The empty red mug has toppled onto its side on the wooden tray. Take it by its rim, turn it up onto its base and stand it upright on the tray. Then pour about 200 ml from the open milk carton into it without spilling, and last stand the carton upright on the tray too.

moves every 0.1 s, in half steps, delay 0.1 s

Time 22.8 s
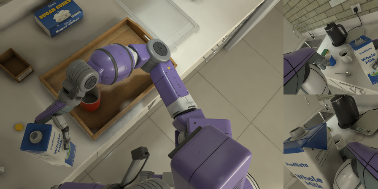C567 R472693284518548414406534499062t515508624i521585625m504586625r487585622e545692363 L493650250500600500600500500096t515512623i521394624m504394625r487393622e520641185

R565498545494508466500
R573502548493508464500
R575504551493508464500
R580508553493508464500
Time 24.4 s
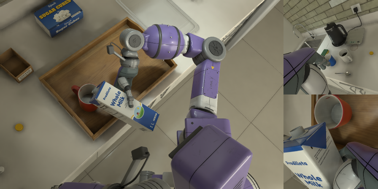C567 R522705319522506403475597500062t516509624i520586625m504586625r487586622e593689368 L493650250500600500600500500096t515512623i521394624m504394625r487393622e520641185

R501514507497502481500t502519498i500487499
R500508503498502489500
hold
hold
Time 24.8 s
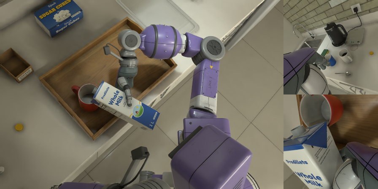C567 R522707320521502402484599499062t517509624i520586625m504586625r487586622e592689369 L493650250500600500600500500096t515512623i521394624m504394625r487393622e520641185

hold
R499496498496500495500t500519498
R502492499494500490500
R502492499492500488500
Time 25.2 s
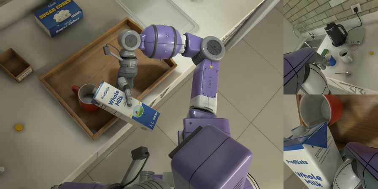C567 R523706320521499402487599497062t517509624i520586625m504586625r487586622e592689369 L493650250500600500600500500096t515512623i521394624m504394625r487393622e520641185

R502492499492500488500t500521498m500491499r501497500
R500494500494500490500
R500494500495502491500
R500494500493502492500
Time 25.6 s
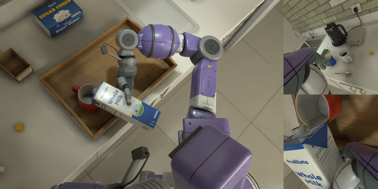C567 R523705320520494402494600492062t517510625i520587625m504586625r487586622e590689369 L493650250500600500600500500096t515512623i521394624m504394625r487393622e520641185

R502494499493500492500
R500496500495500494500
R500496500498500494500
R500494500499500496500
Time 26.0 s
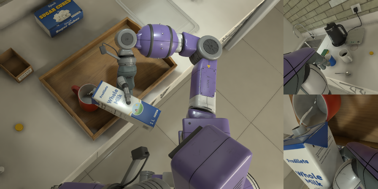C567 R523704320519489402499599489062t517510625i520587625m503587625r487586622e590689369 L493650250500600500600500500096t515512623i521394624m504394625r487393622e520641185

R500494500499500496500
R500494500
R500496500499500498500
R500496500499500498500
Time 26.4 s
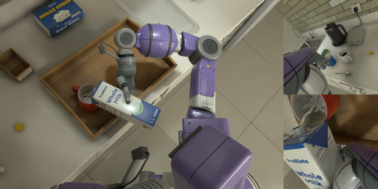C567 R522703320519488403501599488062t517510625i520587625m503587625r487586622e589689369 L493650250500600500600500500096t515512623i521394624m504394625r487393622e520641185

R500496500497500497500
hold
R500496500499500498500
hold
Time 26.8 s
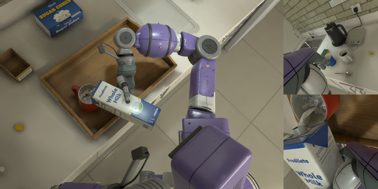C567 R522703320519486403503599487062t517510625i520587625m503587625r487586622e589689369 L493650250500600500600500500096t515512623i521394624m504394625r487393622e520641185

R499496498499500498500
hold
R500496500500500497500
hold
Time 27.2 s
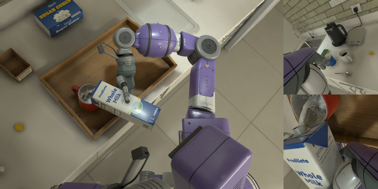C567 R522702320518486403504599486062t517510625i520587625m503587625r487586622e588689369 L493650250500600500600500500096t515512623i521394624m504394625r487393622e520641185

hold
hold
R500496500499500498500
hold
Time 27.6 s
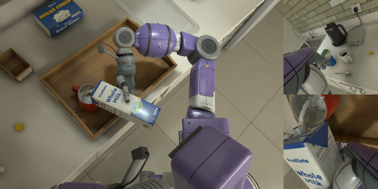C567 R522702320518485403505599486062t517510625i520587625m503586625r487586622e588689369 L493650250500600500600500500096t515512623i521394624m504394625r487393622e520641185

hold
hold
R502498499499500498500
R502496499
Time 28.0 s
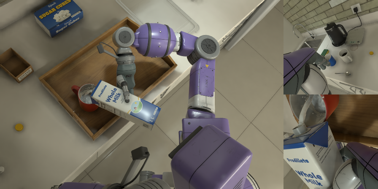C567 R522702320518484403506599485062t517510625i520587625m503586625r487586622e588689369 L493650250500600500600500500096t515512623i521394624m504394625r487393622e520641185

hold
R499496498500500500500
hold
hold
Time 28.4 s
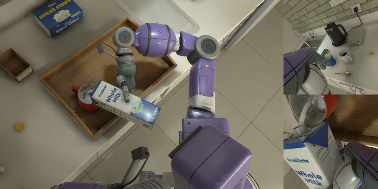C567 R522701320518484403507599485062t517510625i520587625m503586625r487586622e588689369 L493650250500600500600500500096t515512623i521394624m504394625r487393622e520641185

R500498500499500498500
hold
hold
hold
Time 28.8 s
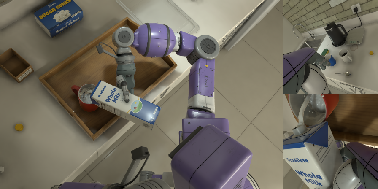C567 R522701320518483403508598484062t517510625i520587625m503586625r488586622e587689369 L493650250500600500600500500096t515512623i521394624m504394625r487393622e520641185

hold
hold
hold
hold
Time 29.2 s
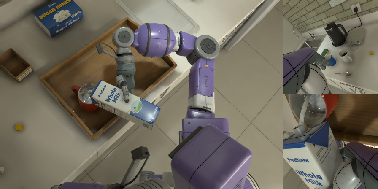C567 R522701320518483403508598484062t518510625i520587625m503586625r488586622e587689369 L493650250500600500600500500096t515512623i521394624m504394625r487393622e520641185

hold
hold
hold
hold
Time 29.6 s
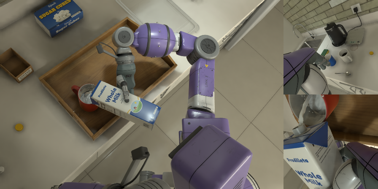C567 R522701320518483403508598484062t518510625i520587625m503586625r488586622e587689369 L493650250500600500600500500096t515512623i521394624m504394625r487393622e520641185

hold
hold
hold
hold
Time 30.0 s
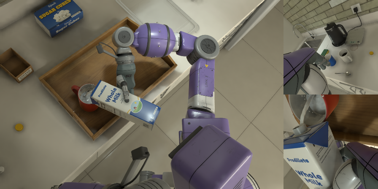C567 R522701320518483403508598484062t518510625i520587625m503586625r488586622e587689369 L493650250500600500600500500096t515512623i521394624m504394625r487393622e520641185

R500496500500500497500
hold
R498496501497500497500
R498496501497500497500
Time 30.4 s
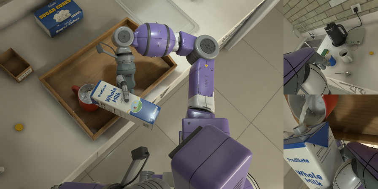C567 R522701320517482403510598484062t518510625i520587625m503586625r488586622e587689369 L493650250500600500600500500096t515512623i521394624m504394625r487393622e520641185

R500496500
hold
hold
hold
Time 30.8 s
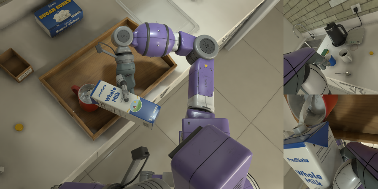C567 R522700320517481403511598483062t518510625i520587625m503586625r488585622e587689370 L493650250500600500600500500096t515512623i521394624m504394625r487393622e520641185

hold
hold
hold
hold
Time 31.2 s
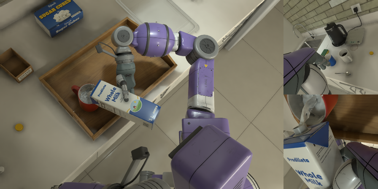C567 R522700320517481403511598483062t518510625i520587625m503586625r488585622e587689370 L493650250500600500600500500096t515512623i521394624m504394625r487393622e520641185

hold
R502504499505500509500
R502510499507500518500
R503514497510500523500
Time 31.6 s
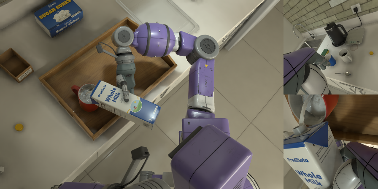C567 R522701320518485403505599486062t518510625i520587625m503586625r488585622e588689369 L493650250500600500600500500096t515512623i521394624m504394625r487393622e520641185

R504512499511500525500
R504502499513500528500
R504490502516502531500
R505478506519504534500
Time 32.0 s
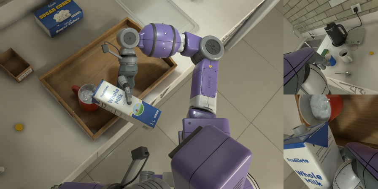C567 R523703320520498402486599495062t517510625i520587625m503586625r488586622e593688369 L493650250500600500600500500096t515512623i521394624m504394625r487393622e520641185

R503470510519504534500e532504494
R502470517519504534500e525508495
R500474524517504533500
R499480530517504533500
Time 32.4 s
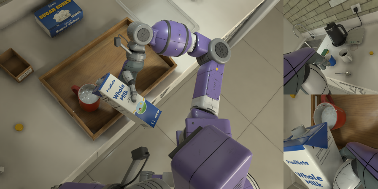C567 R523698323515516402462592509062t516510625i520586625m503586625r488586622e599689367 L493650250500600500600500500096t515512623i521394624m504394625r487393622e520641185

R499486533519504531500
R497490537517506533500
R495494541519506534500
R495500544519504534500
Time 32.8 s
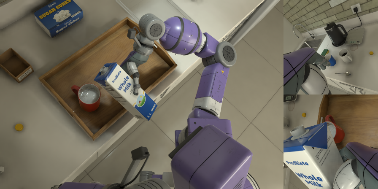C567 R522696331505532405442578523062t516510625i520586625m503586625r488586622e605690365 L493650250500600500600500500096t515512623i521394624m504394625r487393622e520641185

R494504545519504531500
R494506545517504533500
R494510545517504533500
R495512546519506534500
